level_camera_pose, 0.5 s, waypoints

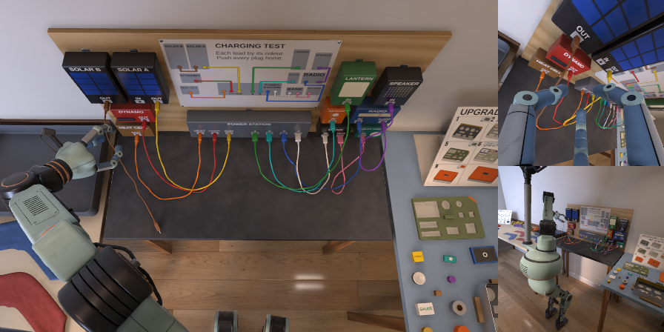R -358 832 386, 41 53 74, 89 -40 -20, 43, tips 0 -30 146, 25 15 146, -25 15 146. Base. Camera 1877, 1 94 35, 100 -1 0
R411708346541553574589460480043t500500500i500500500m500500500 B500500500

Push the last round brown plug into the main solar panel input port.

R417723331564555553576461448046t500499500i501501500m499501500
